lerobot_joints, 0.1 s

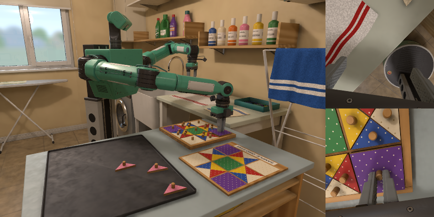R joints 86 6 -99 48 -87 81 -107, 755 -37 42, 0 -1 -100, 50 87 -1, 11. L joints -9 105 17 127 106 -87 40, 405 412 222, 0 0 -100, 0 -100 0, 110. Torso joints 641. Base. Camera 1021 -1093 439, -48 84 -26, 87 50 -1
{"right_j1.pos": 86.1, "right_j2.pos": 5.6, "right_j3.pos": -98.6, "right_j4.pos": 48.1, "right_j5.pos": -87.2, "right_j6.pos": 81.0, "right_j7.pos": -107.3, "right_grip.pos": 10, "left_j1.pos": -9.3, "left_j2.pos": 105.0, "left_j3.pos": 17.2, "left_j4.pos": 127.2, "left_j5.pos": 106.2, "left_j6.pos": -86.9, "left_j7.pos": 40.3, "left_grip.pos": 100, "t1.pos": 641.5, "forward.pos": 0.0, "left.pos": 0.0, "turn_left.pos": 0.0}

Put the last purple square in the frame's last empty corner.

{"right_j1.pos": 85.8, "right_j2.pos": 5.3, "right_j3.pos": -98.6, "right_j4.pos": 47.3, "right_j5.pos": -87.4, "right_j6.pos": 80.7, "right_j7.pos": -107.7, "right_grip.pos": 0, "left_j1.pos": -9.6, "left_j2.pos": 105.2, "left_j3.pos": 17.3, "left_j4.pos": 127.2, "left_j5.pos": 106.3, "left_j6.pos": -86.7, "left_j7.pos": 40.3, "left_grip.pos": 100, "t1.pos": 641.4, "forward.pos": 0.0, "left.pos": 0.0, "turn_left.pos": 0.0}
